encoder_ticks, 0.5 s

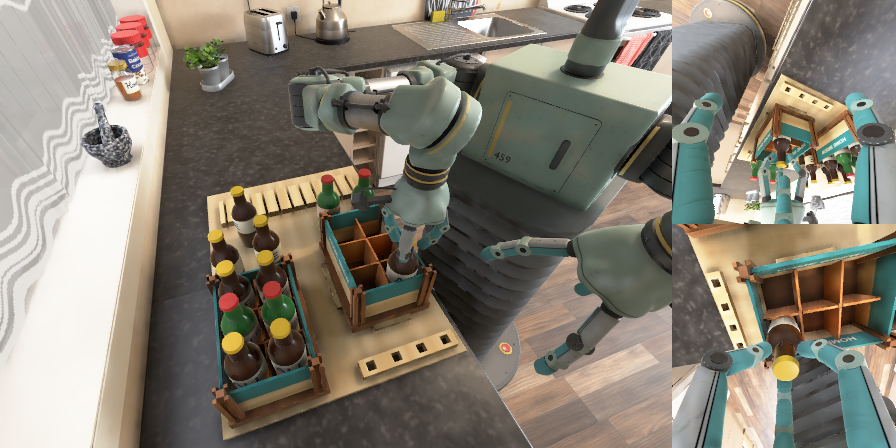R joints 96 18 -74 107 -129 134 16, 419 -35 182, -1 -2 -100, -89 -45 2, 36, tips 0 -25 147, 23 13 147, -23 14 146. L joints 98 49 -67 117 -105 115 70, 410 166 242, 3 -34 -94, 83 53 -17, 142, tips 0 82 147, 71 -41 147, -71 -40 147. Torso joints 376. Base. Camera 743 155 607, -45 -53 -72, -75 66 -2
3139,2249,1200,3270,582,3575,2225,36,0,-25,147,23,13,147,-23,14,146,3165,2609,1286,3378,855,3356,2841,142,0,82,147,71,-41,147,-71,-40,147,376,0,0,2048

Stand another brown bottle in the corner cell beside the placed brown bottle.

3231,2269,1213,3197,617,3636,2150,52,0,-34,147,30,17,147,-30,17,146,3166,2608,1286,3377,855,3356,2841,142,0,82,147,71,-41,147,-71,-41,147,375,0,0,2048
